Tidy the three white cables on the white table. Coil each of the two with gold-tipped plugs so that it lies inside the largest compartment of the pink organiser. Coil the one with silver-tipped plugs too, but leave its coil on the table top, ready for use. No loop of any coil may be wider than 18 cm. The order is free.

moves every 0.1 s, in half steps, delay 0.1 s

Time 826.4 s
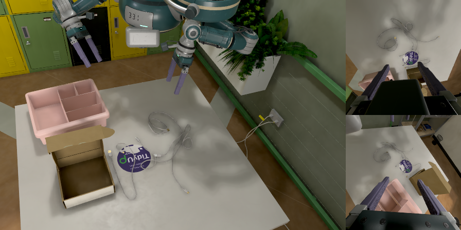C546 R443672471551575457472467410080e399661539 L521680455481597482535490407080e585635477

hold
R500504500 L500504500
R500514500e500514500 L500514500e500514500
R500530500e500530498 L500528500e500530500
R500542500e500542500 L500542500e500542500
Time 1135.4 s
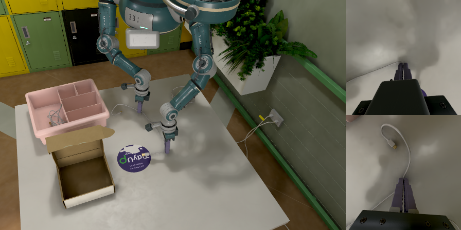C546 R487754489495599509516492598003e448678517 L522754430505600492526491404002e550658463

hold
hold
hold
hold
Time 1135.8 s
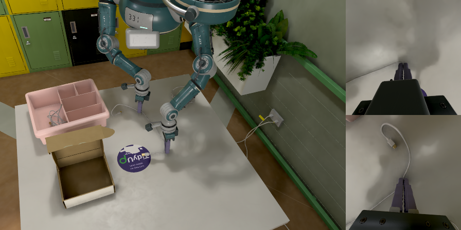C546 R487754489494599509516492598003e448678517 L522754430505600491526490404002e550658463

R498500500502482498500 L499500504501540496500
R498500500504462497500 L496500509502580491500
R500500502504452497500 L494500511504596491500
R500500502503452495500 L492498512504598491500e492490491
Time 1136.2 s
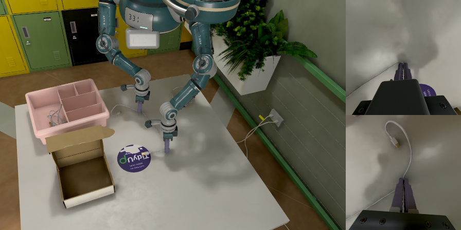C546 R486754489494599509503491600003e448677516 L522754431505599491497491400002e551657463

R500502502503454495500 L492498512504598491500
R498502500503454495500 L490500512504598491500
R498500502503452495500 L492500514506598491500
R498500502504452497500 L492500514504598489500
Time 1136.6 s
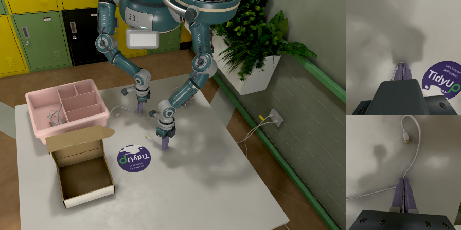C546 R487754489495599509469490595003e447676515 L520754434505599491433497426002e550655461

R498500502504452497500 L492500514504598489500
R498500502504452497500 L493500516504598491500
R498500502503452495500 L490500514504600491500
R500500500503456495500 L492500514504592491500
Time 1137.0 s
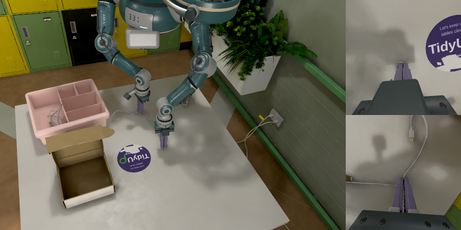C546 R487754489494599509438490578003e447675513 L518754437505599491401504489002e549654461

R498500502504470497500 L497500507503558493500
R498500502502488500500 L500498502
L502498498500504498500
L502500498
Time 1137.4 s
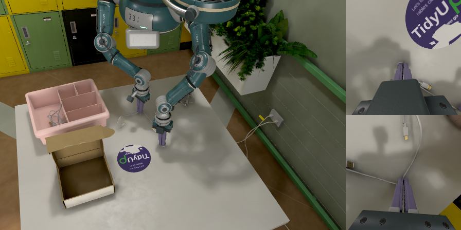C546 R487754489495599509423491563003e446674512 L517754439505599491405508532002e548653460

hold
hold
hold
R498502502504458497500 L500500502
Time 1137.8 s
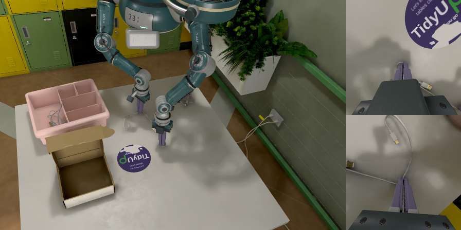C546 R487754489495599509423490563003e446674512 L517754439505599491406508532002e547653460

R498502502505418493500 L497500507
R498500500504400491500 L496500509
R498500502506398491500 L496500509
R498500502507398493500 L496500509
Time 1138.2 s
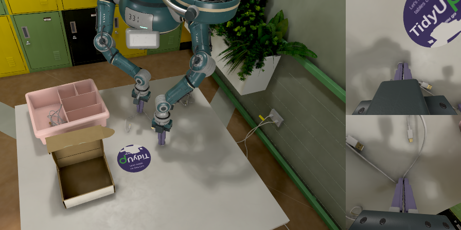C546 R487754489495600508402493521003e446672510 L516754440505599491406508532002e547653460

R498500502507400493500 L496500509
R499500504507398493500 L494500509
R499500504506398491500 L494500509
R498500502508398490500 L496500509
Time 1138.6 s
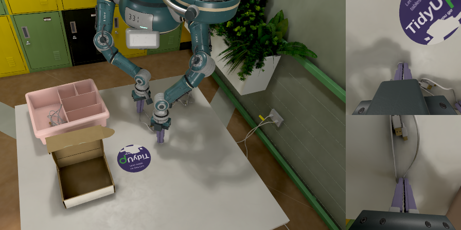C546 R487754489495600508414499449003e446669507 L514754443505599491406508532002e547653460

R498502502509396492500 L496500509
R498502502507398493500 L496500509
R499500504506404491500 L496500509
R499500504505438495500
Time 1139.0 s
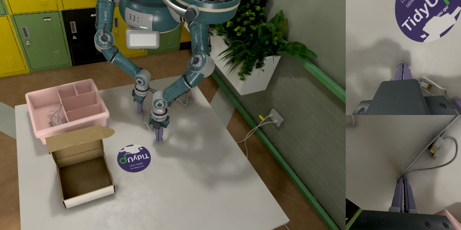C546 R487754489495599509471507405003e447667505 L513754445505599491406508532002e546654460

hold
hold
hold
R498500502496500499500 L500498502507498505500
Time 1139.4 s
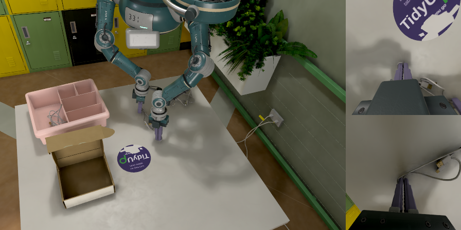C546 R487754489495599509497509400003e447666504 L512754446505599491406508532002e546654460

R500500500491504496500 L497498507516496509500
R502500498489508494500 L494496509519492513500
R503500495491510494500 L490496514521488512500
R505498493491512494500 L489496518521486512500
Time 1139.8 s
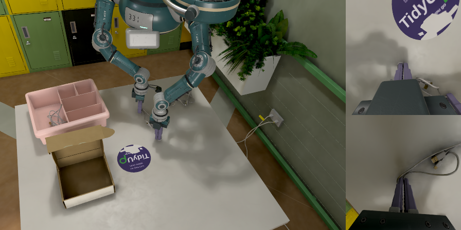C546 R487754489497600504494503400003e444666505 L512754448500600500405500530002e548653460

R504498491488514492500 L486498521521486512500
R504500491488516492500 L486498523522486510500
R505500493490518492500 L486498523522484510500
R507498493490520492500 L488498523522482508500
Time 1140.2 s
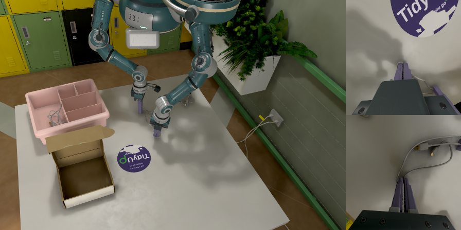C546 R488754487503600496484496401003e440666505 L509753452491598516403488519002e549655461

R505500493490520492500 L488496521522482508500
R505500493491520494500 L488498521521482504500
R503500493493522495500 L489498518516480501500
R503500493497522494500 L491500516512478498500
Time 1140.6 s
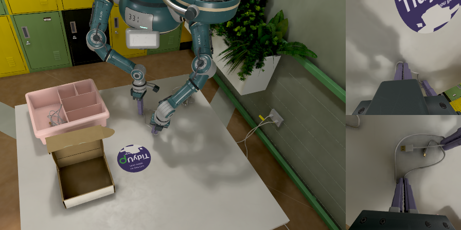C546 R489754486507599489471492405003e438668507 L507752456483595528402481505002e549658463

R503500495501522496500 L494500513507480495500
R502500498502514498500 L497500507503488495500
hold
L500500500
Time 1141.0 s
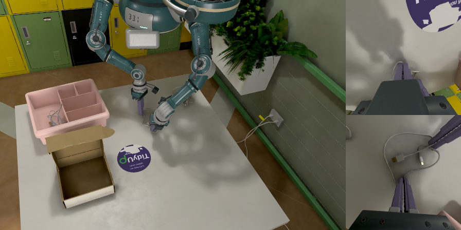C546 R489754485508599487456492411003e438669508 L505752459481593532402484489002e549658463

hold
hold
hold
hold
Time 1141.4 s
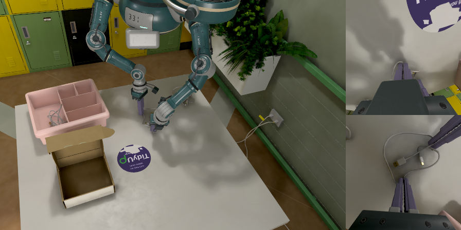C546 R489754485508599487456491411003e437669508 L505752459481593532402484489002e549658463

hold
R500500500500500500511 L500500500500500500511
hold
hold
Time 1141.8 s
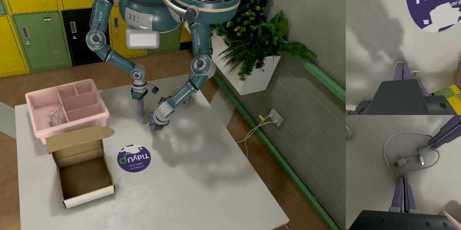C546 R489754485508599487456491411003e437669508 L505752459481593532402484489002e549658463

hold
hold
hold
R500496500 L500496498
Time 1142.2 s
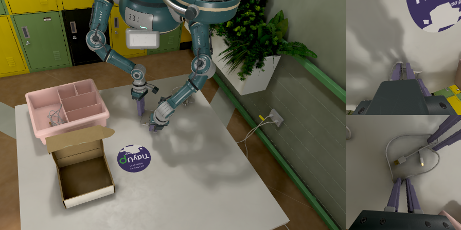C546 R489754485508599487456491411014e437669508 L505752459481593532402484489013e549658463

R498486502 L501488496
R498476502 L505480493
R496470503 L506474491
R498466500 L512468486
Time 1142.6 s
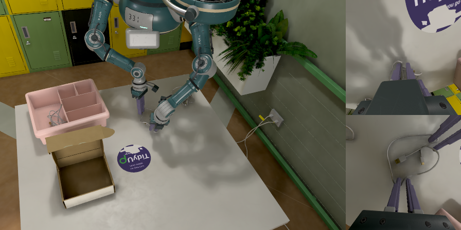C546 R489752485508599487456491411014e436668508 L505751458481593532402484489013e550657462

R499460494 L518462474500498500500
R500460490498500498500 L530456464500496498500
R500464488 L540452452497494496500e525462491
R501476492 L542452452497494496500
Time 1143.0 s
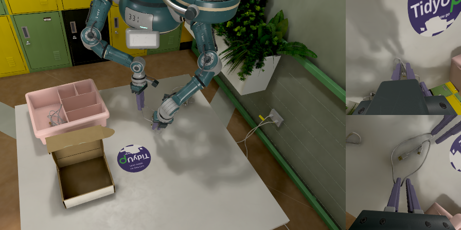C546 R489743484509599486456491411014e433665506 L509742453481593531402484487013e555652461

R501488496 L539458456499496496500
L527472471
L512488488500498498500
hold
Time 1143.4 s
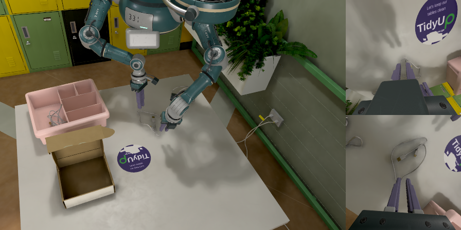C546 R489739483509599485456491411014e432663505 L517733444482594530402486485013e559646460

hold
L500500500
hold
hold
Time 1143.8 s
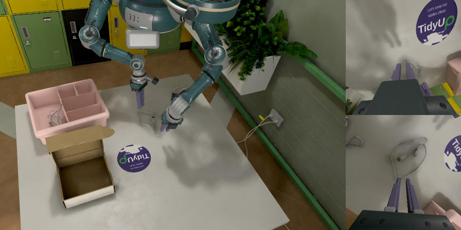C546 R489739483509599485456491411014e432663505 L518733444482594529402487484013e559646460

hold
hold
hold
R498502500498502498500 L496502503500496498500
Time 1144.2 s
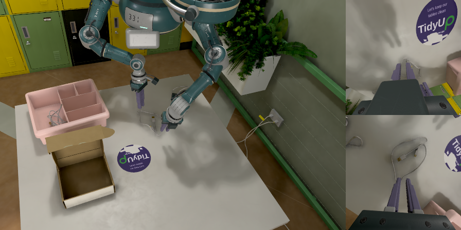C546 R489739483509599485456491411014e432663505 L518733444482594529402487484013e559645460

R498502502497504496500 L493502505497490496500
R495504505499508496500 L486504511495480493500
R494508503499510494500 L480508514492470491503
R493510505496514491500 L473510521492462487500
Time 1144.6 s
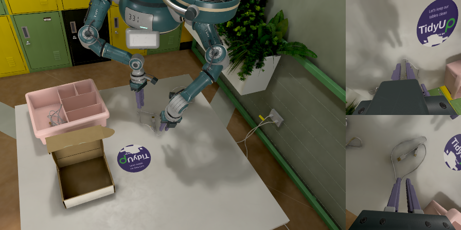C546 R488740484510598484453491412014e431664506 L516734445483595526403489476013e560645460

R489512508494518487500 L468510526491454485504
R487512508494520487500 L465510529489450484500
R487514508494520487500 L467512529489448484505
R489514508494520487500 L469510528489450484500
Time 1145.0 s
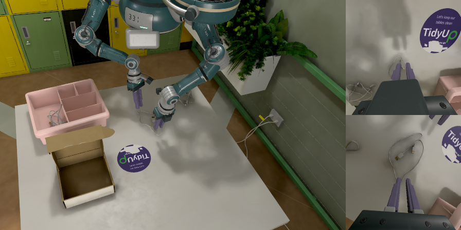C546 R486742485516596479442492419014e426667510 L510736450487598514415496448013e558643459

R487512508495520487500 L469510528489450484506
R489510508496516489500 L472510524489454486500
R493508505497512492500 L479508520492462489500
R496506503497508494500 L486504515495474493500
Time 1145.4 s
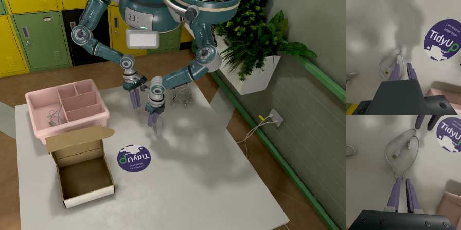C546 R484745487521594473431495428014e420670517 L503738456496600503437499422019e550645458

R498504500497504496500 L494502509497484494500
R498502500500502498500 L497502505
hold
hold
